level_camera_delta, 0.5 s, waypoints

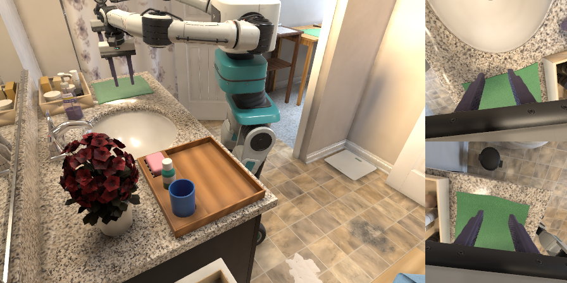R -486 386 1281, 4 100 -6, 86 0 52, 56. L -370 421 1035, -2 100 8, -94 1 -34, 52. Base. Camera 514, 0 57 82, 100 0 0

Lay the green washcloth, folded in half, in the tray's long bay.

R489536501497506499496 L478502549502483501500 B500500500
